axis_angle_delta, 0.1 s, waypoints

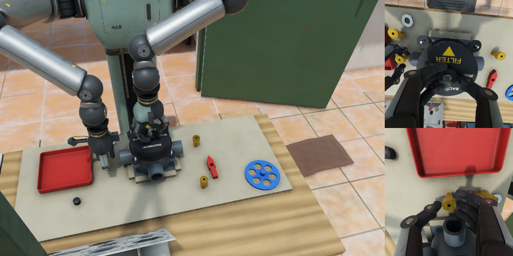R 500 -161 59, -1 0 -100, -100 0 1, 28, tips 0 -24 145, 23 22 146, 0 22 146, -23 22 146. L 492 -2 154, 0 1 -100, 0 100 1, 34, tips 0 23 144, 23 -12 143, 0 -29 147, -23 -13 143. Base. Camera 1189 -75 930, -65 20 -73, 25 97 4

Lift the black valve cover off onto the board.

right position: 0.0 0.0 0.0; thumb: 0.0 0.0 0.0; index: 0.0 0.1 0.0; middle: 0.0 0.0 0.0; ring: 0.0 0.0 0.0
left position: 0.0 -0.3 0.1; rotation: 0.53 -0.03 -0.85 0.4; gripper: 1.9; thumb: 0.0 -2.1 -0.9; index: 0.0 0.1 0.0; middle: 0.0 1.9 -0.4; ring: 0.0 0.3 -0.1
base: -0.1 0.0 0.0
